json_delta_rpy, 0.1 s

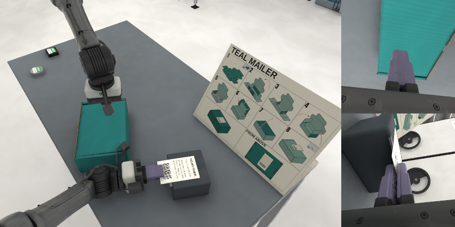R 633 -196 74, 100 -6 0, 0 0 100, 4. L 518 -3 178, 1 0 -100, -99 10 -1, 0. Base. Camera 575 -587 751, 16 66 -73, 97 -23 0

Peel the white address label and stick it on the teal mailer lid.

{"right": {"grip": 0.00}}
